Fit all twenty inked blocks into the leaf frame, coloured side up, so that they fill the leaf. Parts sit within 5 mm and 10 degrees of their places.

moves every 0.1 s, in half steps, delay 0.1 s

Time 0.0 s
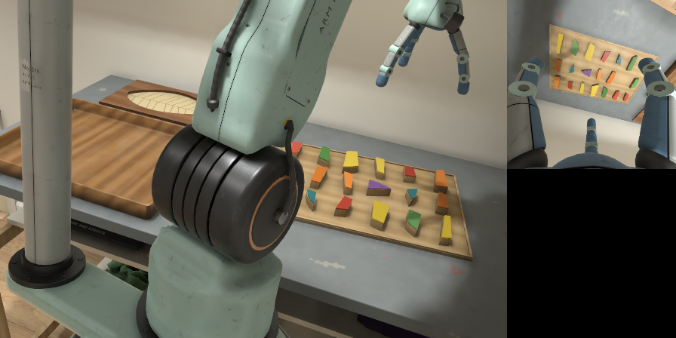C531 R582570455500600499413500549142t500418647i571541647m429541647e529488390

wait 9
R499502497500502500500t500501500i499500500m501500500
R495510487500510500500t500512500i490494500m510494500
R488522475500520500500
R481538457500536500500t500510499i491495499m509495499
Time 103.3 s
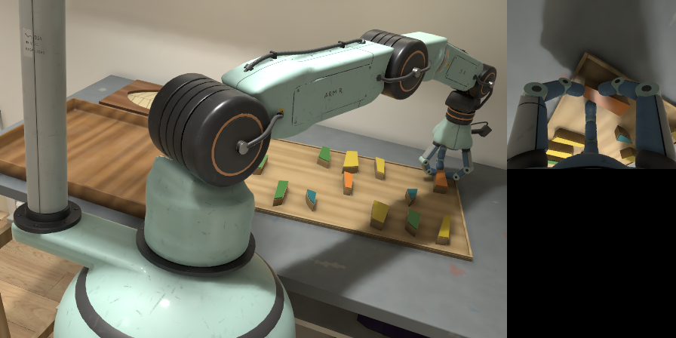C531 R633647503501600500476500403023t500481632i518509633m482509633e567564449

hold
Rm505500497
R500492500i494498497
R500482500m506499497
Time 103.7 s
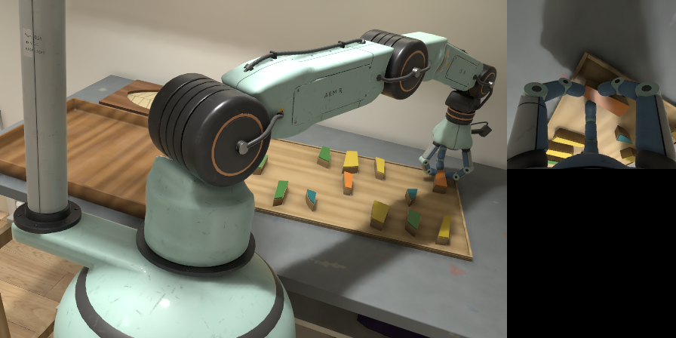C531 R633646503501600500476500403023t500481632i518509632m482509632e567563449

R500470500
R497462501499496502500
R480458508499486502500
R459454518499474502500
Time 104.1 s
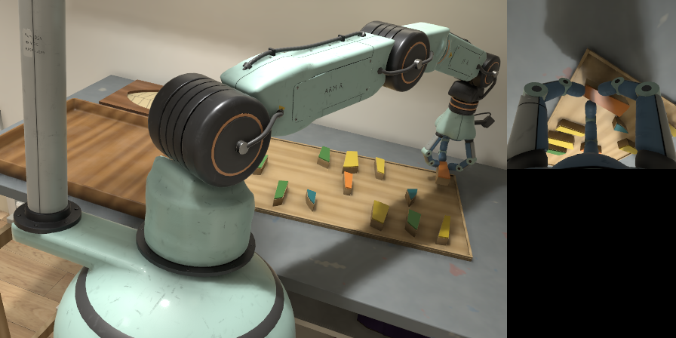C531 R631639503500600500481500402023t500481632i518509633m482509632e565557450

R431430530500456500500t500502499i493498497m507499497
R408418538499440502500
R392442544499430502500
R382478547499424502500i493498496
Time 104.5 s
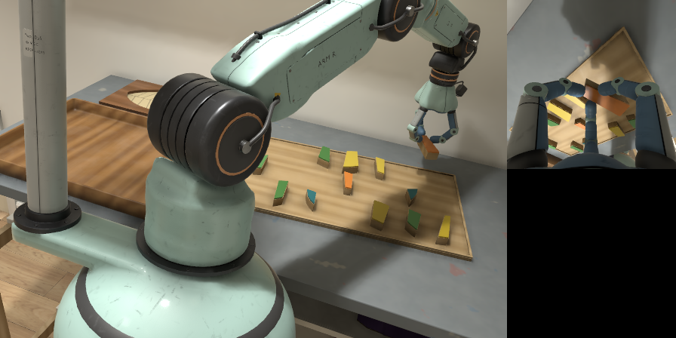C531 R613625511500600500522500402023t500481632i518509633m482509632e554536453

R381498549498424503500
R381500549498424503500
R381500549501424503500
R380498551501422503500t500501500
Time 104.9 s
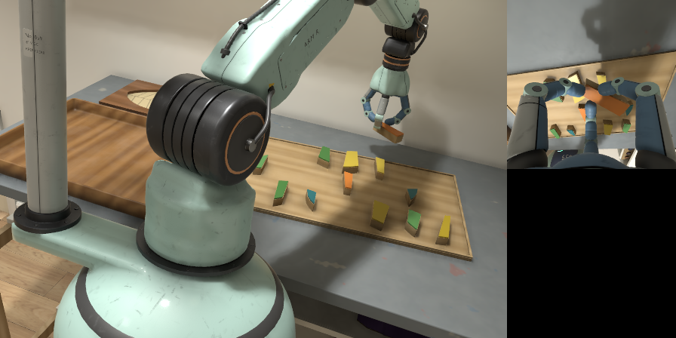C531 R587625522499600499572500430023t500481632i518509633m482509632e541527458

R381500549501422503500
R384500548501424503500
R381500549499424504500
R381498549499424504500
